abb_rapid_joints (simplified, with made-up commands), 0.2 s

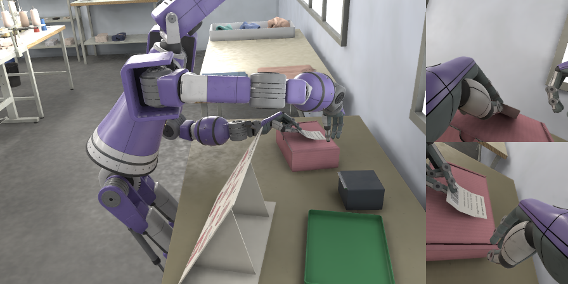R joints 118 23 -110 72 116 -39 -29, 602 -7 937, 1 0 -100, 42 91 0, 11, tips 15 34 124, 21 59 125, 4 60 125, -13 60 121. L joints 14 13 -23 114 -72 -32 127, 513 109 915, 85 -40 -34, -52 -67 -53, 0, tips 13 -45 123, 17 -52 125, 7 -45 62, -11 -43 56. Torso joints 439. Base. Camera 246 -1370 1579, -3 90 -43, 100 1 -5
T_ROB_R: MoveAbsJ [118.2,23.1,-109.8,71.7,116.1,-39.0,-28.8], v10, fine, tool0;
T_ROB_R: g_MoveTo 10.7;
T_ROB_R: Set_thumb [14.9,33.8,124.4];
T_ROB_R: Set_index [21.0,59.4,125.1];
T_ROB_R: Set_middle [4.0,59.6,125.2];
T_ROB_R: Set_ring [-12.6,59.7,121.2];
T_ROB_L: MoveAbsJ [14.2,12.6,-22.9,114.5,-72.1,-31.8,127.2], v10, fine, tool0;
T_ROB_L: g_MoveTo 0.0;
T_ROB_L: Set_thumb [12.6,-45.3,123.0];
T_ROB_L: Set_index [16.9,-52.4,124.7];
T_ROB_L: Set_middle [6.6,-45.0,62.3];
T_ROB_L: Set_ring [-10.7,-43.1,55.8];
Set_torso [439.3];
Set_base [0.0,0.0,0.0];

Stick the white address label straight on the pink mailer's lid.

T_ROB_R: g_MoveTo 10.9;
T_ROB_R: Set_thumb [15.3,33.4,124.3];
T_ROB_R: Set_index [21.0,59.5,125.1];
T_ROB_R: Set_middle [4.3,59.7,124.9];
T_ROB_R: Set_ring [-12.6,59.8,121.3];
T_ROB_L: g_MoveTo 0.2;
T_ROB_L: Set_thumb [29.4,-73.5,107.8];
T_ROB_L: Set_index [23.2,-24.4,107.8];
T_ROB_L: Set_middle [6.6,-45.0,62.2];
Set_base [0.0,0.2,0.0];
